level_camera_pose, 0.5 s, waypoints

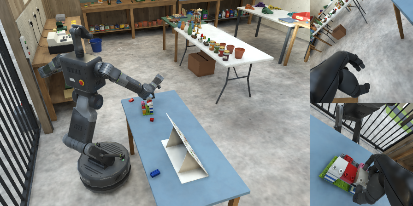R -85 1161 1779, 2 100 -2, -99 1 -17, 27, tips 16 19 107, 16 76 108, 6 45 63, -10 43 56, -22 42 51. L -675 1089 2099, 0 100 0, -82 0 -57, 41, tips 15 -19 124, 24 -74 125, 6 -75 125, -10 -40 66, -21 -39 60. Base. Camera 1260, -1 56 83, 100 3 0
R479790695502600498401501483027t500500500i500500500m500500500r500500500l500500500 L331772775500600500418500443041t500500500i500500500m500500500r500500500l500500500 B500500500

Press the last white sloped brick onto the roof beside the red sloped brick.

R479792694502600498401502483011t501515496i502484495m500499500 Li500499500r500500498
